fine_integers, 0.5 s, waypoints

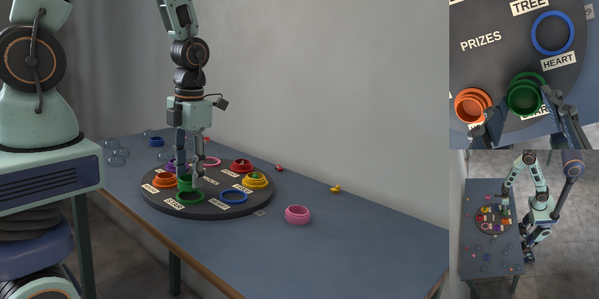R 323 -64 78, 0 1 -100, -4 -100 -1, 54. Base. Camera -154 -673 412, 66 68 -33, 73 -69 4
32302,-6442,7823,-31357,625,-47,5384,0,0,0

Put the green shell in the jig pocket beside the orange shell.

32287,-7102,6676,-31434,615,-59,4596,-1,15,0
